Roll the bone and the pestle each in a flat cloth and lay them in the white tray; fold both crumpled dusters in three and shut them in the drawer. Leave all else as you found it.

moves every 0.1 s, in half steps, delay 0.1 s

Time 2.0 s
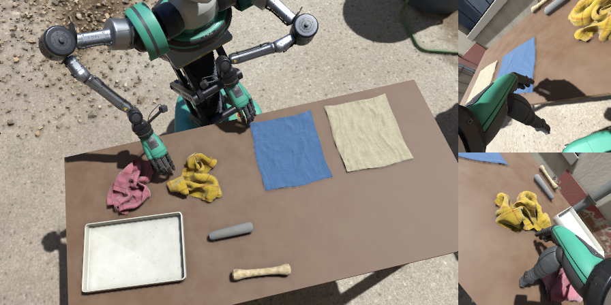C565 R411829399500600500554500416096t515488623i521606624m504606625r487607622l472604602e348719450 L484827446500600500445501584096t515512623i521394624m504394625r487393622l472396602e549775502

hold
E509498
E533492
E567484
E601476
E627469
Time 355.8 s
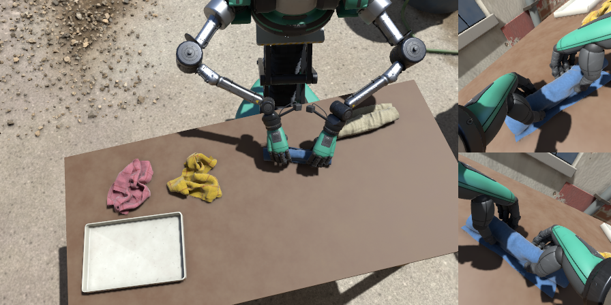C565 R530833400526596491506489401035t515518625i521570626m503566626r488562622l472565609e444763466 L553832396475597498528510595038t515485625i521431626m504432626r487435622l472427610e640779473

Rt500519496i500492498m501495498 Lt499496499r500507499l500505500
Rt501528493i499488497m501493497 Li500502500m500501500r501502499l500506500
Rt502531492i499486496m500491497 Lt500486499i500506499m500503499r501502499l500506500
Rt502530492 Lt501476496i499511497m500505498
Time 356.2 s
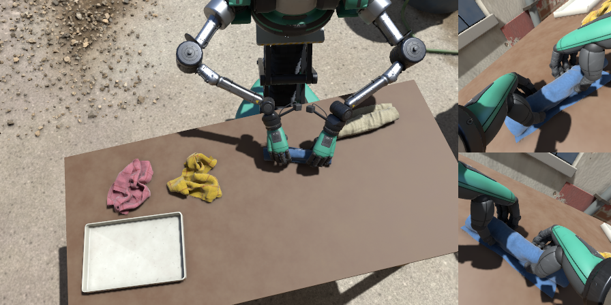C565 R530833400526596491506489401034t515518625i521569625m504566626r487562622l472562609e444763466 L553832396475597498528509595039t516487625i521432626m504435626r487438622l472433610e639779473

Lt501470494i499514496m500507497r500505498
Lt501470493i499514496m500508497l500501500
R500500500 Lr501504499
R500498500502500500500i500485496 L500498500i500514496
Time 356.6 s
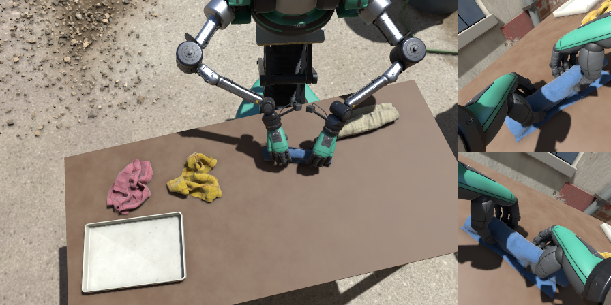C565 R530833400526596491506489401034t516519625i521569625m504566626r487562622l472562609e444763466 L553832396475597498528509595037t516485625i521433625m504434625r487438622l473437610e640779473

R500496500t502530492 L502496500t501470493l500501500
R500492500504500500500 L500492498504500500500i500515496m500509497
R500486500506500498500 L500486498506500500500i499515496
R500480500508500498500 L500478498506500498500t501469493l500501500
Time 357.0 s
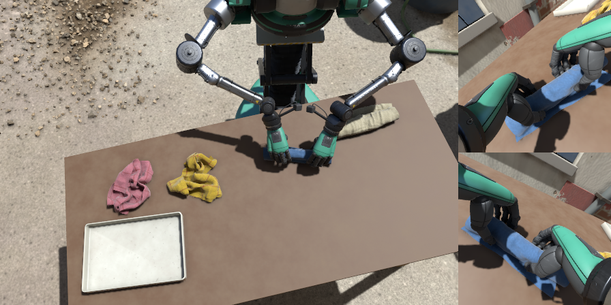C565 R530833400526596493506491401034t516519625i521569625m504566626r487562622l472562609e444762466 L553831396476597500529507596036t516485625i521433626m504434625r488437622l473438610e640779472

R500474500508500498500 L500474498508500498500i499515496
R500474500508500500500 L500474498508500498500m501509497
R500476500508500500500 L500476498508500500500l500501500
R500480500506500500500 L500480500506500500500
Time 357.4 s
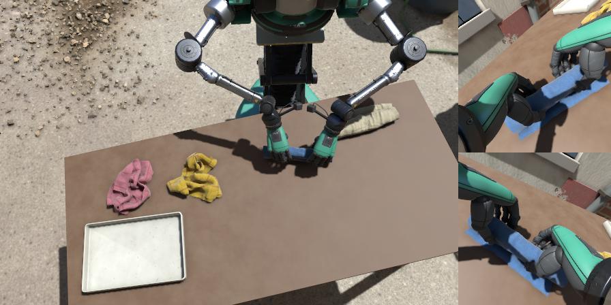C565 R530828400528596498505497400034t516519625i521569625m504566626r487562622l472562609e443760466 L553827396477597505529502596036t516485625i521433626m504434626r488437622l473439610e639777471

R500486500506500500500 L500484500506500500500i499516496r500505498
Lm500510497
hold
Lt501468492i500516495l500501500
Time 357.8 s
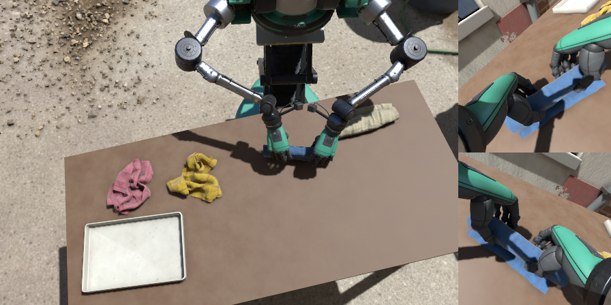C565 R530826400528596502505500400034t516519625i521569625m504566626r487563622l472562609e444758465 L553825396477597508529499596036t516485625i521433626m503434626r487438622l473440610e638775470

R500496502 Lm501510497
hold
hold
Rr500497500 Li499516495
R500496500 L500496502
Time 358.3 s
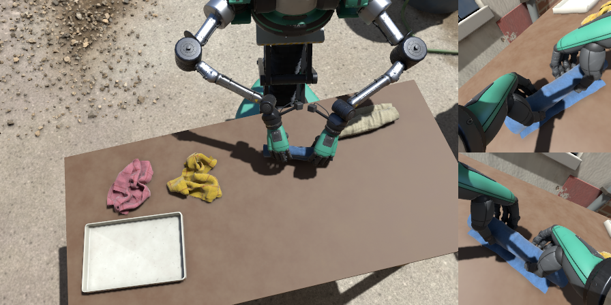C565 R530826400528596502505500400034t516519625i521569625m504566626r487562622l472562609e444758465 L554825396477597508529499596036t516485625i521433626m504435626r487438622l473441610e638775470

R500494502502500500500 L500492502502500500500
R500488502506500498500 L500488502506500498500
R498482504510500498500e502482498 L500482504510500498500
R498474506514500498500 L500476506514500498500
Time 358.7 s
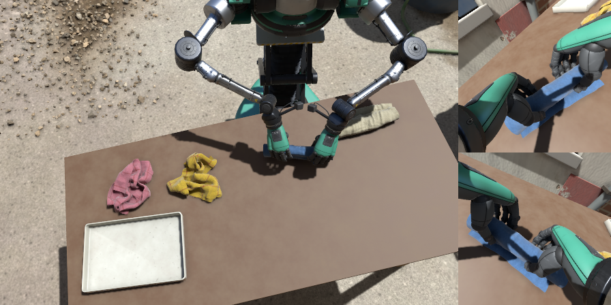C565 R530825400528596504505503400034t516519625i521569625m504566626r487562623l472562609e444757465 L554824396477597511529496596036t516485625i521433626m504435626r487438622l473441610e638775469

R500468508518500498500 L502470506518500498500
R500466508520498498500 L502468508520500498500
R500466508520498498500m501490496 L502468508520498498500
R498468512520498498500t501530492 L500468510520498498500
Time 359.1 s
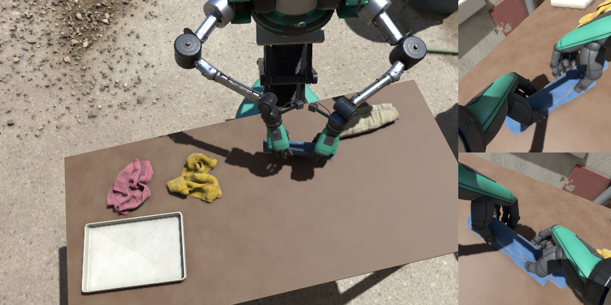C565 R530819402530594516506515401034t516519625i521569625m504566626r487562623l472562609e444753465 L554818398478595523528484595036t516485625i521433626m504435626r487438622l473441610e636772467

R498470516520498498500 L500470514520498498500t501467492
R498474522520498498500 L500474522520498498500r501504499
R496478528520496500500l500499500 L500478530518496498500e498484494
R496482534520496500500 L498482536518496498500m500511496e502484498
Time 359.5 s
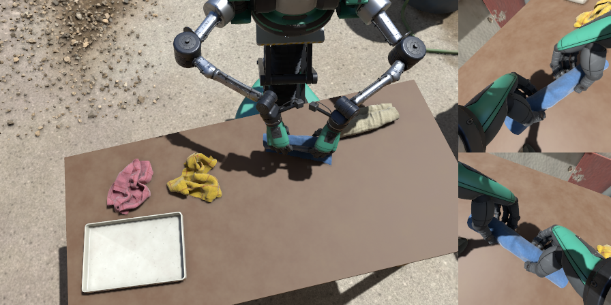C565 R530813406531591529507528404034t516519625i521569626m504566626r487562623l472562609e444751465 L554813402479591535527471592036t516485625i521434626m504435626r488437622l473441610e634770465

R494482538520494500500 L498482540520494498500
R494486540520494498500 L498484544520494498500
R494486538520494498500 L498484544520494498500i500516495m501511496
R494486538520494500500 L498486542520494498500
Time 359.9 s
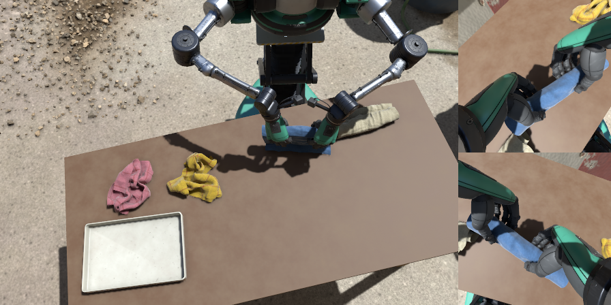C565 R529810413530585542511541409034t517519625i521569626m504566626r487562623l472561609e443750466 L553810411479586546523459588036t516485625i521434626m503435626r488437622l473441610e634767465

R494486538520494500500 L498486542520494498500
R496486536518494500500e494492504 L498486540518494500500t501467492
R496488532516494500500 L498486536516494500500
R496490526512496500500 L498490530512496500500
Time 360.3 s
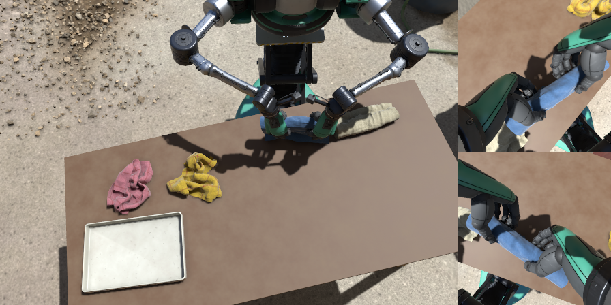C565 R528808421529579554515552416034t516519625i522569626m504566626r487562623l472561609e442750467 L552807419477580556519447583036t517485625i522434626m504435626r488437622l473441610e635767465

R496492516508498500500 L500492520508498498500l500501500
R498496510506498500500 L500496510
L500496504502500500500
hold
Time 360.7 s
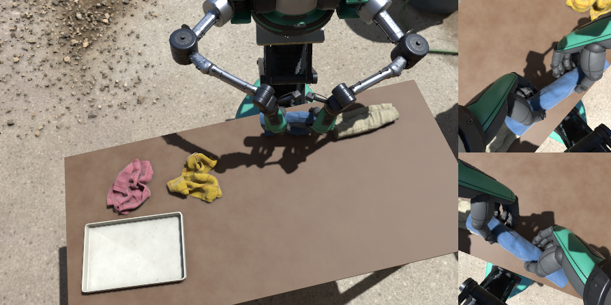C565 R528806425528576559516557419034t516519625i522569626m504566626r487562623l472561609e442749467 L552806423477577560518443580036t517485625i522433626m504435626r488437622l473441610e635767465

L502498500
Li499517495
hold
hold
